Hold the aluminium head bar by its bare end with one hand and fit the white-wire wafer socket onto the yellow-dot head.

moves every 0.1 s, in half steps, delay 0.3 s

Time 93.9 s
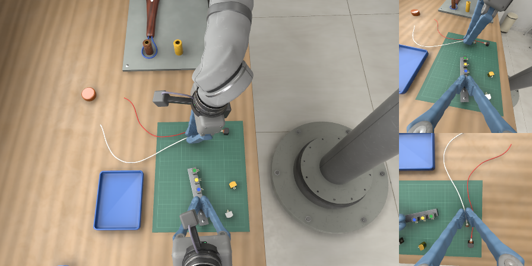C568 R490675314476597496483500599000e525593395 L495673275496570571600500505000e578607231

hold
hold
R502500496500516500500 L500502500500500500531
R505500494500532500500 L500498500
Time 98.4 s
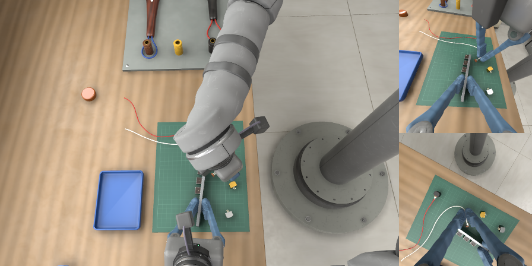C568 R508674294514599510558500419000e532602364 L494675275505570571600500492004e568603247

R506502483498548499500
R497502485500534500500
R485504490
R479504492
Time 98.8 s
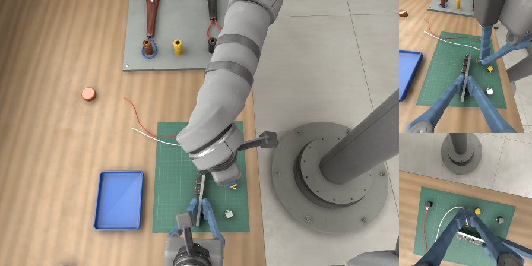C568 R509674292515599506536500407000e532603365 L494675275505570571600500492004e568603247

R479502494
R484502496
hold
hold
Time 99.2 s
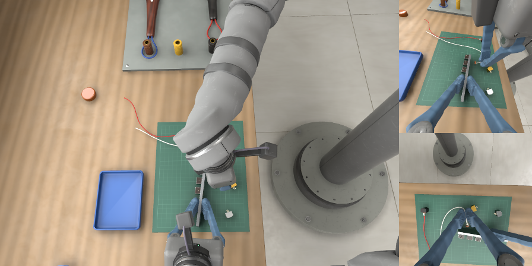C568 R509675290516599503519500402000e533603363 L494675275505570571600500492004e568603247

hold
hold
hold
hold
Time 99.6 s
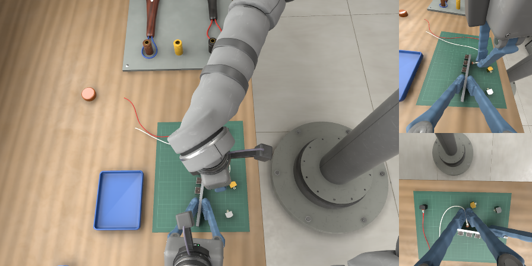C568 R507675289515599503519500402000e534603362 L494675275505570571600500492004e568603247

hold
R498502499
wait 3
L497514501498496504500
L497510501499490511500
L496504500499484515500
L496502500499480520500
L496502500501476525500
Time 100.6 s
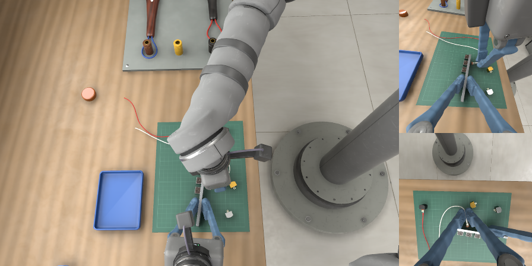C568 R507675289515599503519500402000e534603362 L494675275505570571600501493004e569604246

R497500505500498500500 L496500500500474531500
R496500512500492500500 L495500502499472533500
R494500517500488500500 L495500502496472534500
R493502519500486500500 L495500502496470534500
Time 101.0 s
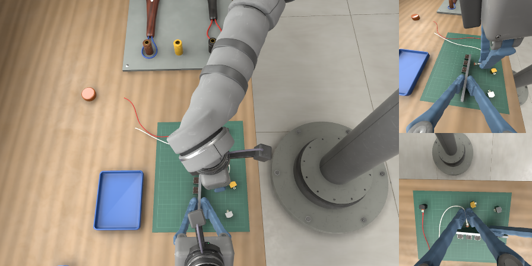C568 R506675289515599503519500402000e534603362 L494674275489571570599511503004e580608229

R493502519501486498500 L495500502495470536500
R493500519501486498500 L496500503493472537500
R495500513500490500500 L496500503493472537500
R496500507500494500500 L497500505491474536500
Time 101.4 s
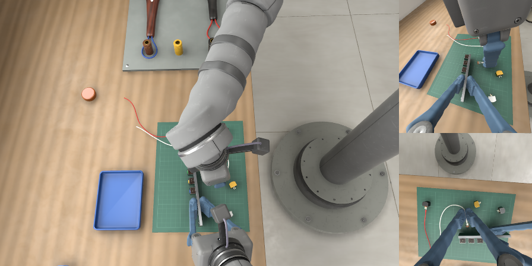C568 R506675291515599503524500403000e533603364 L493674275469569565595528516004e594614217

R498500504 L496500507491480536500
L498500508489488535510
L500498509493494528508
L501496507
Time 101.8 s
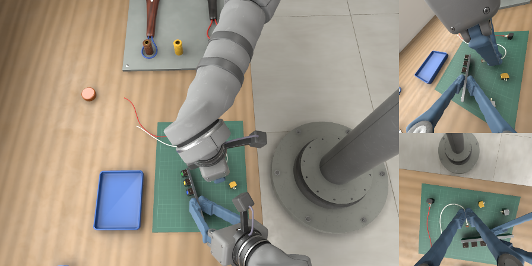C568 R505675294515599504530500405000e532602365 L492674275443563553582549530004e605619212

L502496505
L508502506
L510504507
L512502506
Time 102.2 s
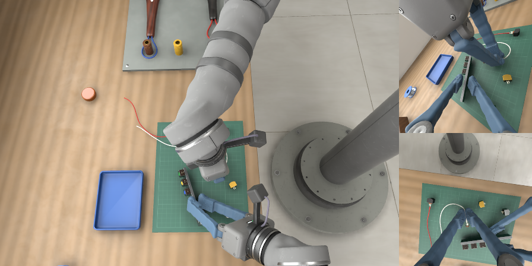C568 R505675294515599505530500405000e532602365 L491672275432556548572562531014e611622211

L515502505
L517502506
L519502507
L519502507
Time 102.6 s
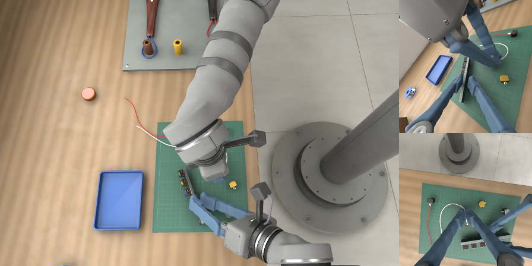C568 R505675294515599505530500405000e532602365 L493673276432555548572562530013e612623211

L513500505501504489500e491480491
L508498502506510476503
L504494500508514466500
L501490498510516462510
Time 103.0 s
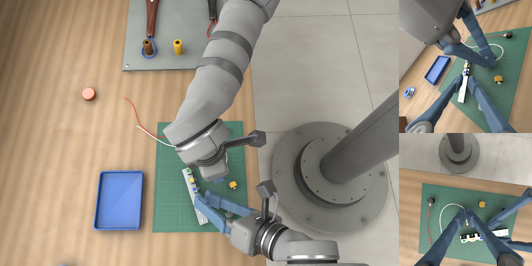C568 R505675294515599505530500405000e532602365 L495673277432555549572562531013e614623210

L496486498511518461500
L494484499510518458514
L492486498510518458500
L491492500510518458506
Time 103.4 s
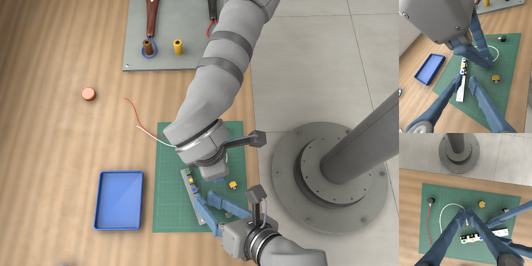C568 R505675294515599505530500405000e532602365 L496672277446564555584547527023e608617209

L489496499511518461500
L491500500511518461500
L494504499509518460500
L497504501509516460500
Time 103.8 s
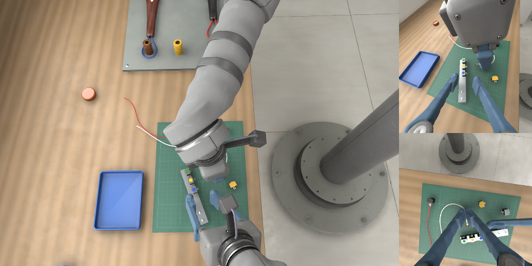C568 R505675294515599505530500405000e532602365 L495671277465570562594528522037e597612213

L499502502506512470500
L499498502505508482500
L500498500
hold
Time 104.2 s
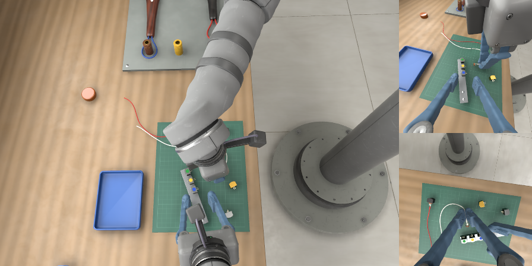C568 R505675294515599505530500405000e532602365 L494672276490571570599502512037e583607224

hold
hold
R499500497492500498500 L495508497498502499500
R499500493482500495500 L490516493500506500500
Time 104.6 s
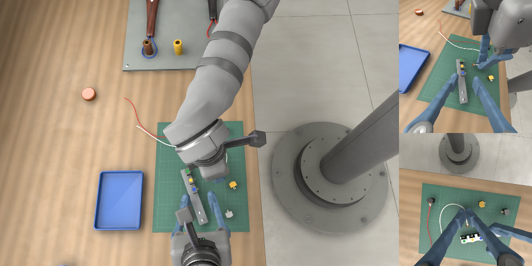C568 R505675294515599505530500405000e532602365 L494671277495570571600497509037e578605230

R497500492475502492500 L492520494
R498500490473502491500 L496518496
R498498490471502490500 L499514497
R496498489472502493500
R497500492480502495500
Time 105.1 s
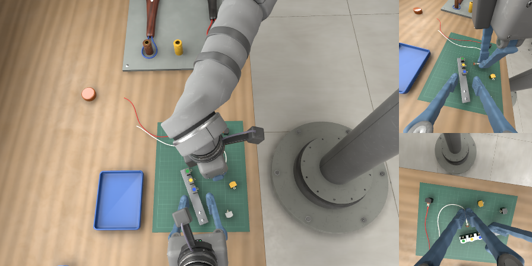C568 R505675293517599498530493405000e532604369 L493673276497570571600497507037e575605234

L500506500498500499500
R501500498
L500506500498500499481
hold
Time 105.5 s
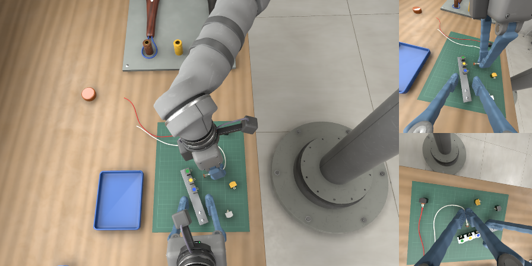C568 R504675292521596484528478407000e532608375 L493674276497570571600497507036e574605235

hold
hold
hold
hold
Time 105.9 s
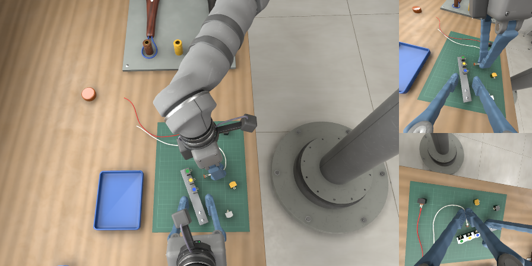C568 R504675291522596482528476407000e532609376 L493674276497571571600497507036e574605235

hold
L503508499
L503510499500500500497
L503514499
L503516499
L503518499498500499490
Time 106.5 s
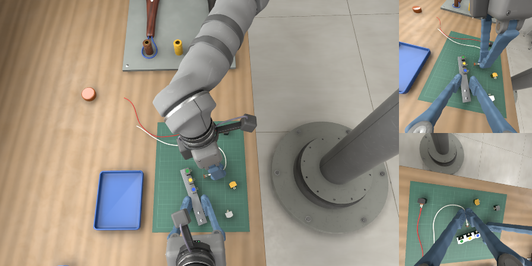C568 R504675291522596482528476407000e532609376 L492674276497571571600497507019e574605236

L503518499498500499490
L503516499498500499490
hold
hold
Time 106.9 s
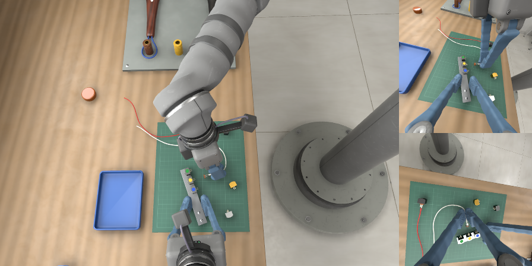C568 R505675291522596482528476407000e532609376 L492674276497570571600497507019e574605236

hold
R490502497500498500500
R484502496500496500500
R478502495500494500500
R476502494500494500500
R482502495
hold
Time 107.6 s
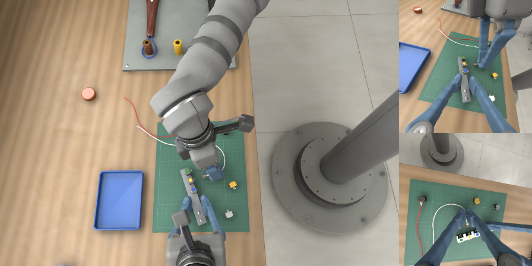C568 R503675291522596482529476407000e532608375 L492674276497570571600497507019e574605236

hold
hold
hold
R496500500
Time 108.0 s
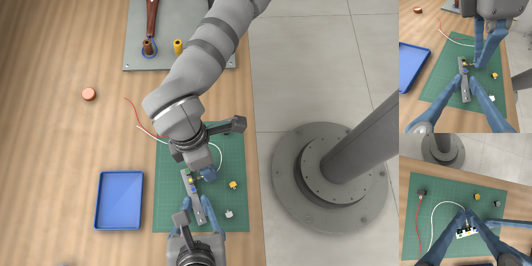C568 R501675291522596483531476408000e532606371 L492674276497570571600497507019e574605236

R494500499
R492500498
R493500496
R493500496 L503518499
R492502498
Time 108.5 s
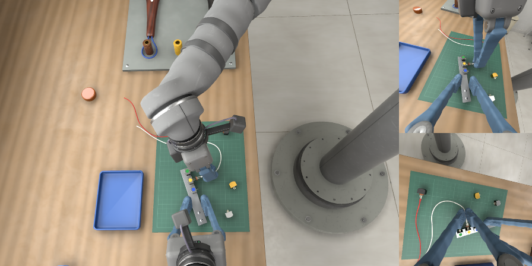C568 R500675291522596483531476408000e532606371 L492674276497570571600497507019e574605236

R492502498
R490502497
R490500497 L503520499
R489500499
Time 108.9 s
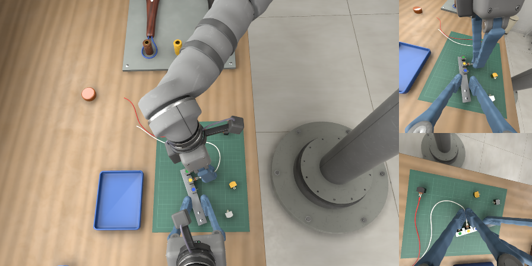C568 R499675290523596483531476408000e532606370 L492674276497570571600497507019e574605236

hold
hold
hold
hold
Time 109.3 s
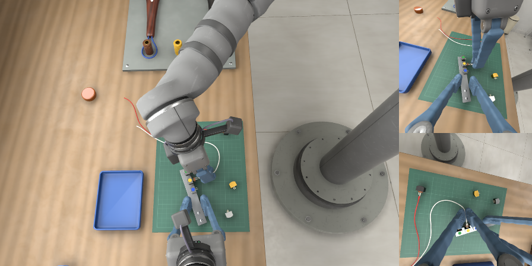C568 R499675290523596483531476408000e532605369 L492674276496570571600497508019e574605236

R492502498
hold
R490502497
R490500497
R489500499
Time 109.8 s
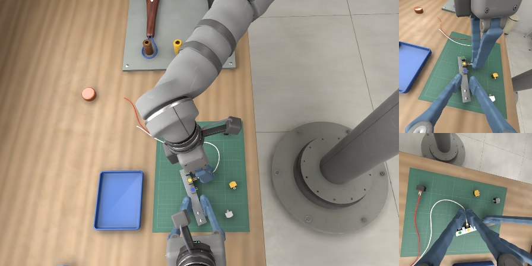C568 R498675290523596483531476408000e532605368 L492674276496570571600497508019e574605236

R489500499
R487500498
L506522501
R490500497
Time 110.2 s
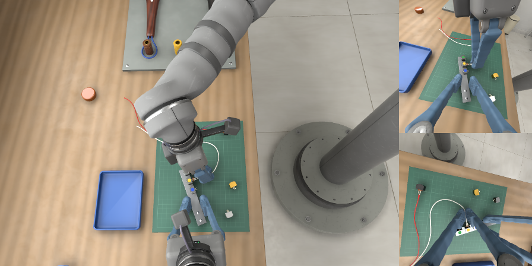C568 R498675290523596483531476408001e532605368 L492674276496570571600498508019e574605236

R490500497
hold
hold
hold
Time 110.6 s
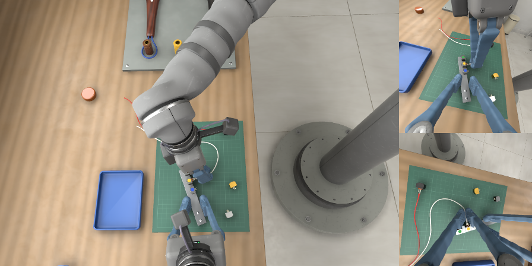C568 R497675290523596483531476408001e532604367 L492674276496570571600498508019e574605236

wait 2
R494500499
R496500498
R498500499
R502500501
hold
